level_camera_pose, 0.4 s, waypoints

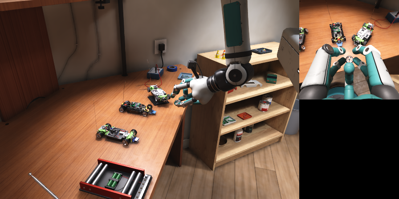R 111 398 771, -66 59 47, 74 63 24, 31, tips 0 -29 146, 27 -9 147, 11 17 149, 13 -17 93, -18 -4 148. Camera 475, 0 46 89, 100 1 0
R528600443434559547574563524031t500500500i500500500m500500500r500500500l500500500

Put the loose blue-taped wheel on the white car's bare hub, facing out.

R528600443434559546565513575027m496496498r500501500l504503498
